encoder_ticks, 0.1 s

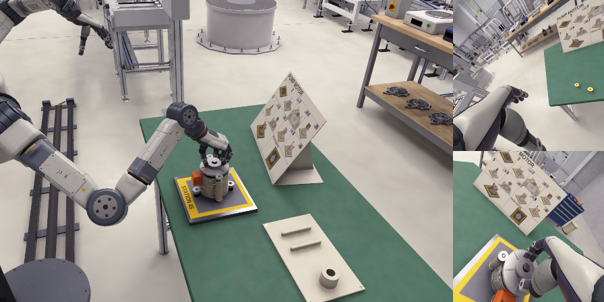R joints 28 54 2 99 39 -92 28, 554 -510 1005, 1 1 -100, 90 -44 1, 38, tips 15 19 124, 24 72 125, 6 72 125, -10 43 56, -22 42 51. L joints 116 34 -79 110 83 -98 74, 496 85 1226, 0 0 -100, -100 0 0, 96, tips 15 12 123, 21 -106 124, 4 -106 125, -13 -107 122, -28 -104 102. Torso joints 693. Camera -127 -1220 1714, 60 58 -56, 71 -70 4
2367,2661,2065,3178,2489,1006,2366,38,15,19,124,24,72,125,6,72,125,-10,43,56,-22,42,51,3368,2439,1151,3297,2993,938,2892,96,15,12,123,21,-106,124,4,-106,125,-13,-107,122,-28,-104,102,693

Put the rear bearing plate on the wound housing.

2349,2657,2069,3178,2483,1020,2368,23,17,40,119,23,61,123,6,62,122,-10,43,56,-21,42,51,3368,2439,1151,3298,2993,937,2893,96,15,12,123,21,-106,124,4,-106,125,-13,-107,122,-28,-104,102,693
